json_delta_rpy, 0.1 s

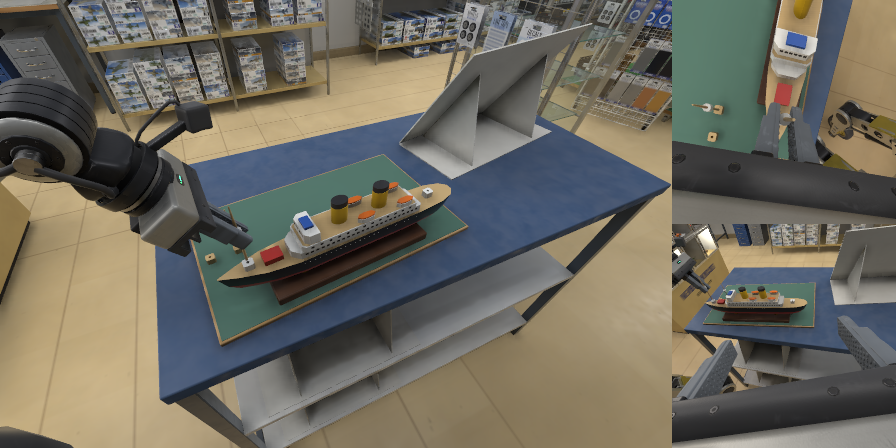R 339 -323 331, 55 74 -40, 82 -57 8, 110. L 346 202 155, 35 -40 -85, -75 -66 1, 11. Base. Head 13 46. Camera 118 18 449, 68 16 -72, 22 -97 0

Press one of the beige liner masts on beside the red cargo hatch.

{"left": {"position": {"x": -0.4, "y": -0.6, "z": -4.0}, "grip": 0.00}}
